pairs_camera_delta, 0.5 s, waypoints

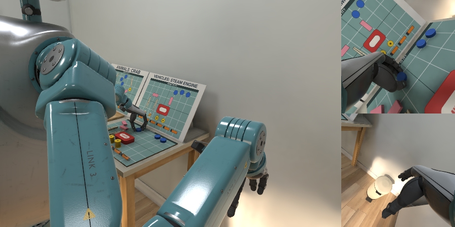R 172 198 522, -4 94 34, 71 -21 67, 96, tips 15 -12 123, 21 106 124, 4 106 125. L -166 78 1169, -4 94 34, -86 14 -49, 24, tips 15 -26 124, 24 -65 125, 7 -65 124. Base. Camera 1242, 4 -94 -34

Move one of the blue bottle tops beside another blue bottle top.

R: position x=+0 y=+0 z=+0 | L: position x=+3 y=-29 z=-12 rotation rx=+0.0 ry=-0.2 rz=-0.1 grip=-16 thumb thumb_x=+1 thumb_y=-13 thumb_z=-3 index index_x=-1 index_y=+8 index_z=-2 middle middle_x=-1 middle_y=+6 middle_z=-2 | base forward=+0 left=+0 turn_left=+0.0
